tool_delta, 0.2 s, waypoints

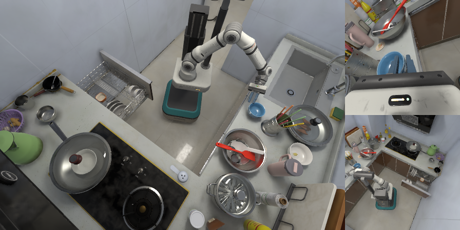R 597 958 534, -35 47 -81, -75 37 54, 19. Base. Camera 1857, 3 92 40, 100 -3 0

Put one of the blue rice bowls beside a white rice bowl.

R493501518500500500500 B500500500
